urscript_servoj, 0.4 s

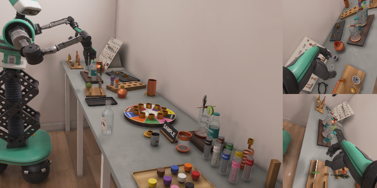R joints 42 68 -18 100 102 -84 -45, 475 -324 191, 1 1 -100, 43 90 2, 18, tips 15 31 125, 24 63 125, 7 63 126, -10 40 66, -21 39 59. L joints 66 75 -40 97 96 -74 -17, 520 359 243, 0 -2 -100, -82 57 -1, 52, tips 15 -13 124, 24 -80 125, 6 -80 125, -10 -40 66, -21 -39 59. Torso joints 238. Base. Camera 177 -2134 568, 35 89 -30, 94 -34 7
servoj([0.7320, 1.1944, -0.3111, 1.7410, 1.7791, -1.4577, -0.7787]) # right
rq_move(208) # right
set_thumb([0.015, 0.031, 0.125]) # right
set_index([0.024, 0.063, 0.125]) # right
set_middle([0.007, 0.063, 0.126]) # right
set_ring([-0.010, 0.040, 0.066]) # right
set_little([-0.021, 0.039, 0.059]) # right
servoj([1.1503, 1.3109, -0.6925, 1.6931, 1.6739, -1.2995, -0.2952]) # left
rq_move(118) # left
set_thumb([0.015, -0.013, 0.124]) # left
set_index([0.024, -0.080, 0.125]) # left
set_middle([0.006, -0.080, 0.125]) # left
set_ring([-0.010, -0.040, 0.066]) # left
set_little([-0.021, -0.039, 0.059]) # left
set_torso([0.238])
set_base([0.000, 0.000, 0.0000])

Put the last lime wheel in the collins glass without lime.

servoj([0.7456, 1.1233, -0.3571, 1.5026, 1.8049, -1.6260, -1.2113]) # right
rq_move(209) # right
set_thumb([0.015, 0.030, 0.125]) # right
set_ring([-0.010, 0.040, 0.065]) # right
rq_move(117) # left
set_little([-0.021, -0.040, 0.059]) # left
set_base([0.000, 0.000, -0.0001])
